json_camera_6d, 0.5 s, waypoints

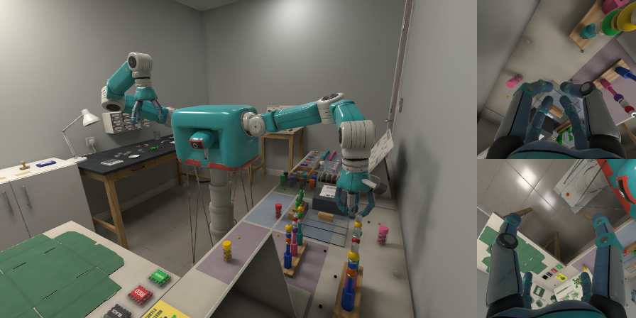R -360 -160 910, 5 95 29, 85 12 -52, 126, tips 0 -73 123, 72 0 123, 0 72 123, -72 0 123. L 312 143 608, 12 95 29, -58 31 -75, 20, tips 0 17 123, 16 0 123, 0 -17 123, -16 0 123. Base. Camera 496, -5 -95 -29
{"right": {"position": [-0.360, -0.160, 0.910], "rotation": [0.528, -0.274, 0.804, 0.848, 0.118, -0.516], "gripper": 0.126, "thumb": [0.000, -0.073, 0.123], "index": [0.072, 0.000, 0.123], "middle": [0.000, 0.072, 0.123], "ring": [-0.072, 0.000, 0.123]}, "left": {"position": [0.312, 0.143, 0.608], "rotation": [0.804, 0.079, -0.589, -0.582, 0.306, -0.754], "gripper": 0.020, "thumb": [0.000, 0.017, 0.123], "index": [0.016, 0.000, 0.123], "middle": [0.000, -0.017, 0.123], "ring": [-0.016, 0.000, 0.123]}, "base": [0.000, 0.000, 0.000]}

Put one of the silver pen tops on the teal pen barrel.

{"right": {"position": [-0.360, -0.160, 0.910], "rotation": [0.528, -0.274, 0.804, 0.848, 0.118, -0.516], "gripper": 0.126, "thumb": [0.000, -0.073, 0.123], "index": [0.072, 0.000, 0.123], "middle": [0.000, 0.072, 0.123], "ring": [-0.072, 0.000, 0.123]}, "left": {"position": [0.393, 0.228, 0.594], "rotation": [0.352, 0.126, -0.928, -0.916, 0.250, -0.313], "gripper": 0.020, "thumb": [0.000, 0.017, 0.123], "index": [0.017, 0.000, 0.123], "middle": [0.000, -0.017, 0.123], "ring": [-0.016, 0.000, 0.124]}, "base": [0.000, 0.000, 0.000]}
